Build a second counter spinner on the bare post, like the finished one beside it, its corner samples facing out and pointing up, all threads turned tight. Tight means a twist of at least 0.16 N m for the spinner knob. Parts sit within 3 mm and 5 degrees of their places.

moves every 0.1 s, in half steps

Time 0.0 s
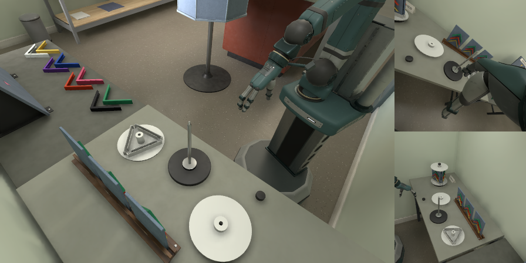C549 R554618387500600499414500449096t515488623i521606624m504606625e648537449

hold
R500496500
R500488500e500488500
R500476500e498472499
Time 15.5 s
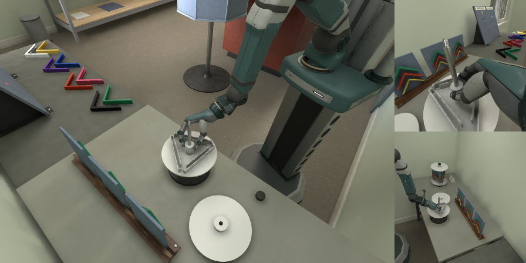C549 R497646359476565428405500532025t515526624i521566625m505567624e556529399

R500574500
R502560501
R499542502
R499526502
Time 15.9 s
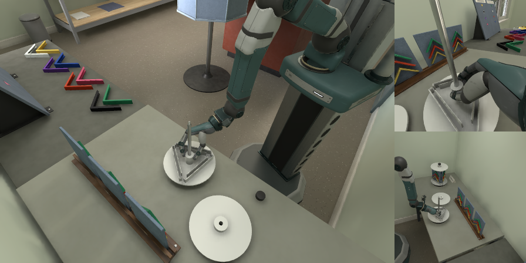C549 R497660359476565428405500532025t516526624i521566625m505567624e550541396

hold
R500502500
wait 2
R500500500
hold
Rt501518495m500495499
hold
Rt501516496i499489497
Rt500507498i499495499m500498499
Rt500499500i500501500m500501500
Rt500497500i500503500m500503500
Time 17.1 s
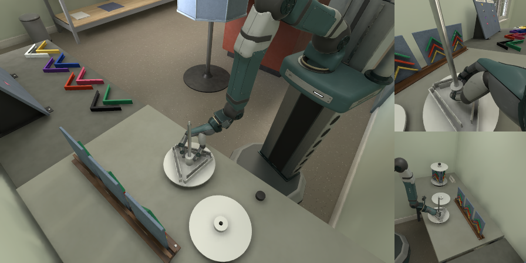C549 R497661359476565428405500532027t516525624i521567625m505567624e549542396

R500502500t500496500i500505500m500505500
Rt500489500i500512500m500513500
Rm500509500
Rt500493500i500507500m500506501
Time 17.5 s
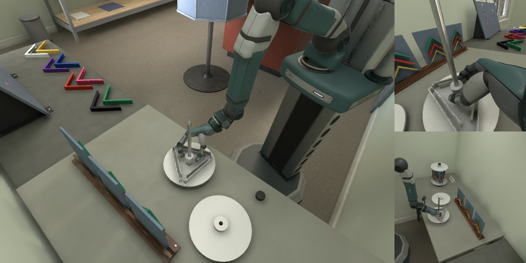C549 R497661359476565428405500532046t516517624i521577625m504578625e549543396

hold
hold
hold
hold
R502492510500502500500t500511500i500491500m500490500
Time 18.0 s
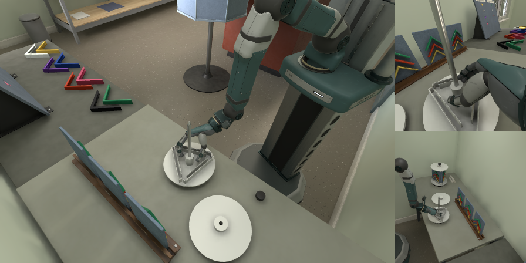C549 R497661359476565428405500532050t515514624i521579625m504579626e549542396

R507484518t500513500i500488500m500488500
R511484524500504500500t500512500i500488500m500487500
R510486528500504500500t500511500i500488500m500489500
R509492530500504500500t500508500i500495500m500494500
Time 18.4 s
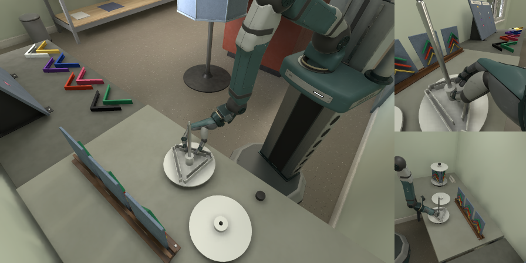C549 R499658365474565429406500535020t516529625i521564626m504563626e550539399

R509494530500506500500t500503500i500495500m500496500
R512498529i500499500
R512502527500504500500t500503499i500495499m500497499
R512506527501504498500t499500500i500499500m500499500
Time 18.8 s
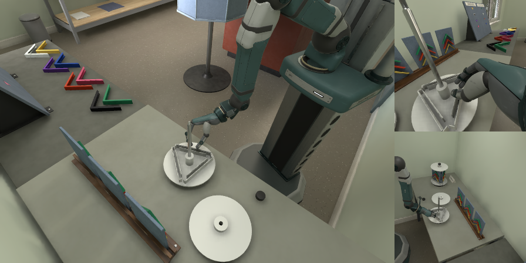C549 R501658371471565430407500538013t516532624i521560625m505560625e549538401

R514510528501504498500t500506499i500496499m500498499
R514512528502504501500t501510497i499494498m500497498
R512514527503504499500t500501500i500501500m500501500
R513514525501504498500
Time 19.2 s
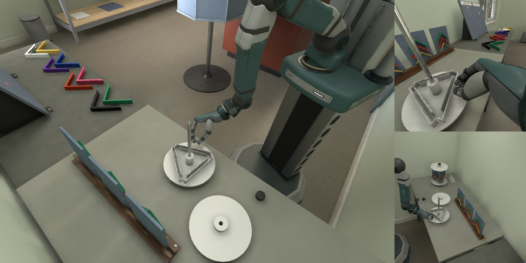C549 R504661377470566432409500541006t516537623i521558624m505559624e548540403

R513512525500504500500
R511512520502502501500
R508514512
R501514498
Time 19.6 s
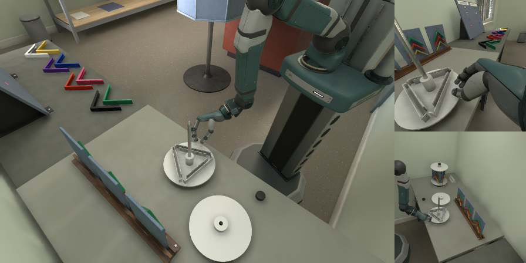C549 R506663381468567433409500542012t515534624i521561625m504561625e546542405

R497516488500498500500t500499500
R497518488
R498514495
R500508500
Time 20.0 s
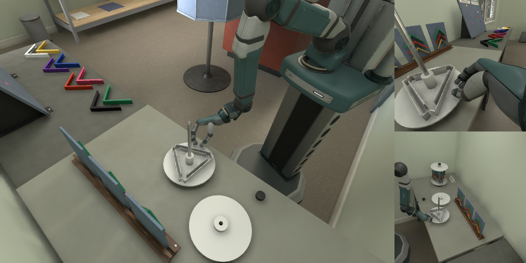C549 R506666379469567432409500541012t515533624i521561625m505560625e545546403

R502504501501500498500
R507504499
R515504496501498498500m499501501
R524504491500496500500
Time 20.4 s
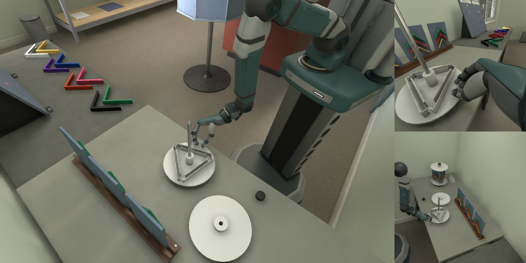C549 R508666378470567432408500540013t515533624i521561625m505561625e545546403

R529504488500496500500
R524506489501496498500m499500501
R517506492501496498500
R511504496
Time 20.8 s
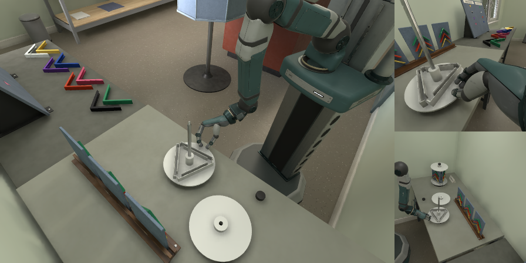C549 R512666377471567431407499537013t515533624i521561625m504561625e545546401

R507502499
R504494500m499500500
R505486504
R506482507500502500500
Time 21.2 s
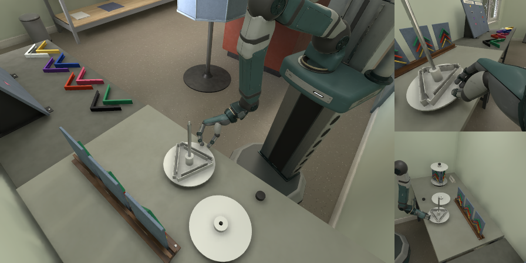C549 R513664377472567431407500537013t515533624i521561625m503561626e546544401

R507484509
R504490506
hold
Rm501500499
hold
R501500503t500493500i500507500m501506500
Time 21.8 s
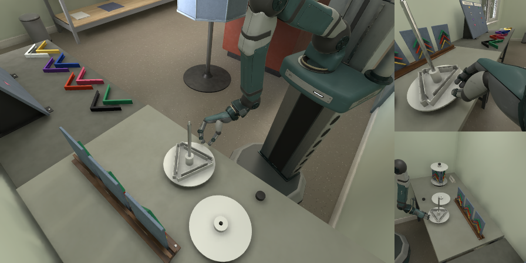C549 R514662378471567431408499538013t515533624i521561625m504561625e547542402

R509494515500502500500t500492500i500508500m500507500
R513488525501504498500
R502484520506502501500m500503500
R483480510512496503500
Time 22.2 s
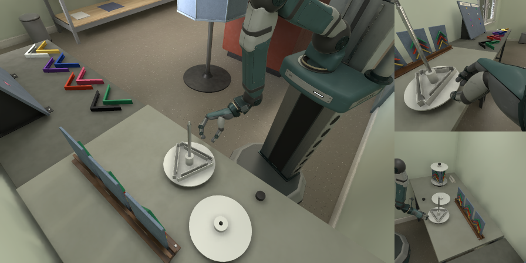C549 R515660382470568433408499539028t515526624i521568625m504568625e547540404

R458474497519490506500
R439468489527484509500
R432464486531482509500
R430464485531480509500
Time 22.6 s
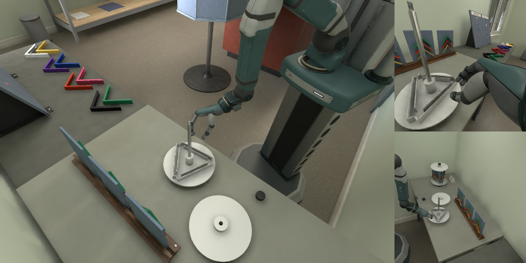C549 R503654381473578444405487528028t515525624i521569625m504568625e552531407

R432464486531480509500
R432466486529480508500
R432466486529480508500
R432466486529480508500
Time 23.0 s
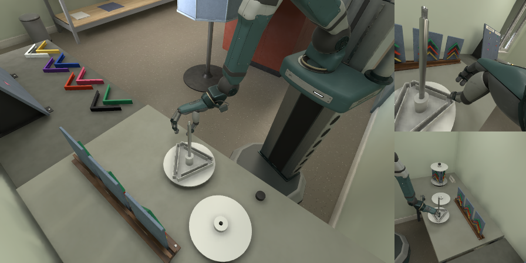C549 R488647378475588459403476509028t515525624i521569625m504568625e555525409

R434466487529480508500
R434466487529480508500
R432466486529480508500
R433468484529480508500
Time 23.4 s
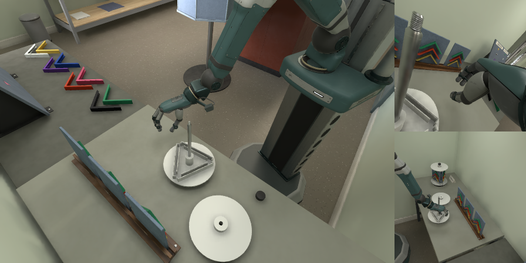C549 R473640375474594476405471488028t515525624i521569625m504568625e556524409

R435468485529478508500
R436468486529478508500
R436468486529480508500
R435468485527478507500
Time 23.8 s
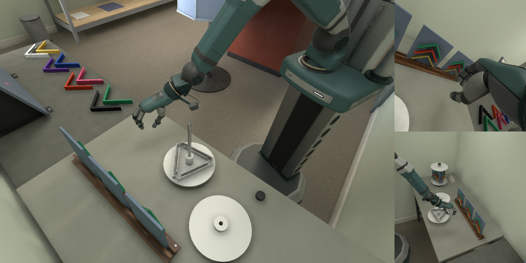C549 R459633372471596493411471466028t515525624i521569625m504568625e555526409

R435468485527478507500
R435468485529478508500
R435468485528478510500
R435468485527478509500
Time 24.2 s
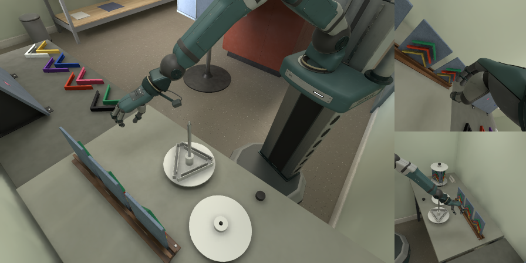C549 R444626369465593509420475445028t515525624i521569625m504568625e551532407

R436470486527478507500
R436472486527478507500
R442478488525480508500
R452488490521484507500
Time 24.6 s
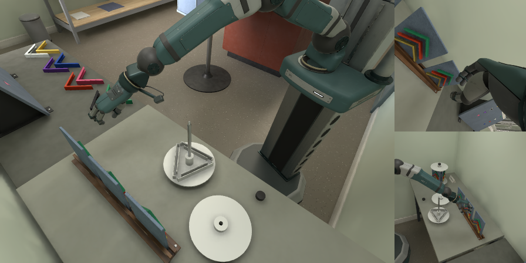C549 R431620367459589520430484430028t515525624i521569625m504568625e546541405

R468508493513488506500
R485524496506494502500
R494518498
R500506500
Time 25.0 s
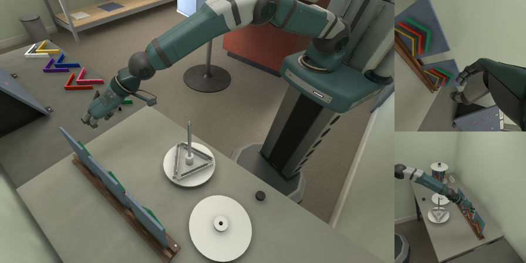C549 R425623366455586525436488424028t515525624i521569625m504568625e543548404

R500500500499500502500
hold
R500500500
B501500500
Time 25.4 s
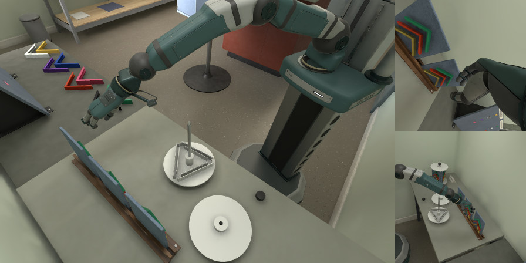C549 R425623366455586524436488424028t515525624i521569625m504568625e543548404

B510500500
B524500500
B539500500
B547500500
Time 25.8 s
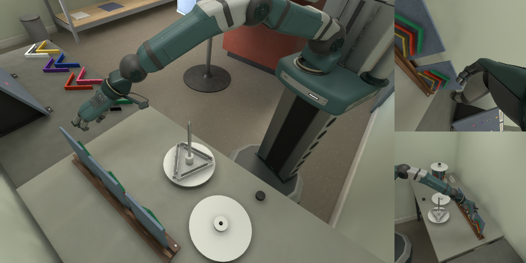C549 R417622361454586524436487424028t515525624i521569625m504568625e535548400

B547500500
B538500500
B524500500
hold
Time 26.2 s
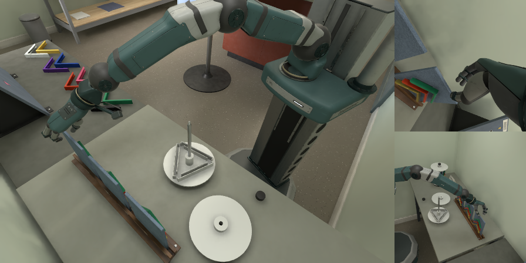C549 R402623352455586525436488424028t515525624i521569625m504568625e520548391

hold
hold
hold
hold
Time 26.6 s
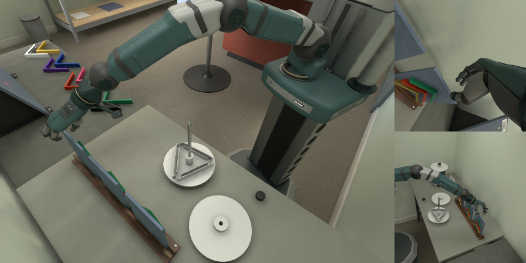C549 R403623352455586524436488424028t515525624i521569625m504568625e521548391

hold
hold
hold
R500512500t500503500i500497500m500497500
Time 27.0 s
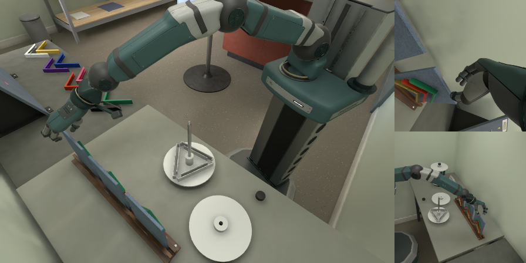C549 R402623352455586524436488424028t515525624i521569625m504568625e520548391

R500524500t500504500i500496500m500496500
R500534500i500496500m500496500
R498536499t500504500i500496500m500496500
R500532500i500496500m500496500
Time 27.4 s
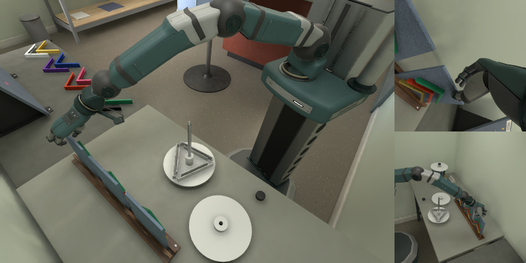C549 R402629352455586524436488424020t515529624i521564625m504564625e519552391

R500524500t500503500i500496500m500496500
R500516500t500503500i500496500m500495500
R500506500t500503500i500496500m500495500
R500502500t500503500i500495500m500495500
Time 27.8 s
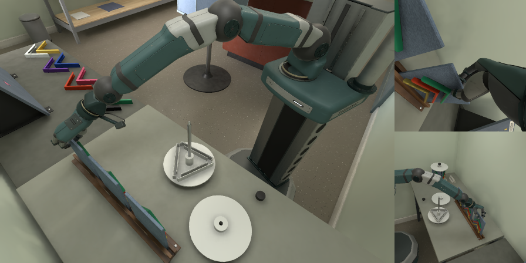C549 R402633352455586524436488424011t515533624i521559625m504558625e519554390

Rt500503500i500495500m500495500
Rt500504500i500495500m500495500
Rt500499500i500495500m499500500
Rt500501500i500497500m500499499
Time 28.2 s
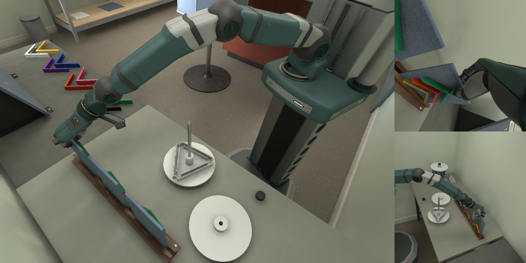C549 R402633352455586524436488424006t515534625i521554626m504555626e519554390

Rt501508497i499496498m500497498
Rt501516495i499493496m501494498
Rt502520493i499490495m500493497
hold
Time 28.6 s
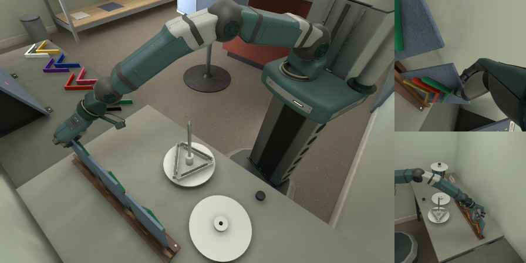C549 R402633352455586524436488424003t515536624i521553625m504554625e519554390

hold
R500488500
R500474500
R500458500
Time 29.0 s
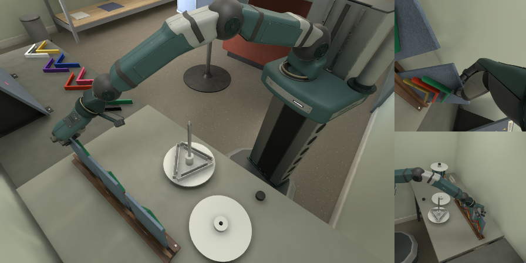C549 R402630352455586524436488424003t515536624i521553625m503554625e519553390

R502448501
R502454501
R500464500
R500480500
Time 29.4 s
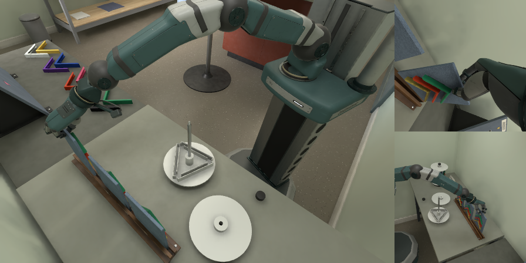C549 R402621352455586524436488424003t515536624i521553625m503554625e521548391

hold
hold
hold
B496500500
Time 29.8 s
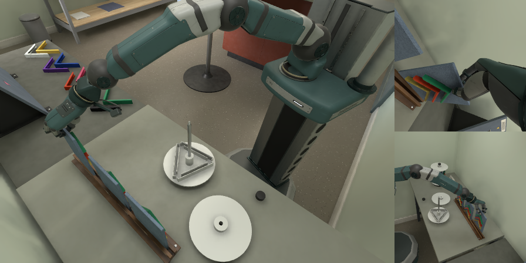C549 R402621352455586524436488424003t515536624i521553625m503554625e521547391

B483500500
B468500500
R507492505 B456500500
B452500500
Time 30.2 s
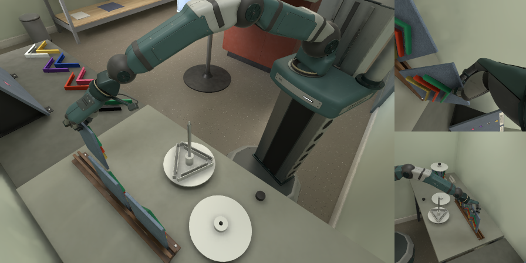C549 R416620360455586524436488424003t515536624i521553625m503554625e531547397

B457500500
B468500500
B485500500
hold
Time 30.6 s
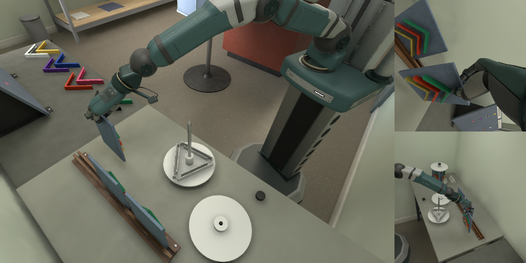C549 R426620366454586524436487424003t515536624i521553625m503554625e544547405

hold
hold
R504494502500500500500
hold
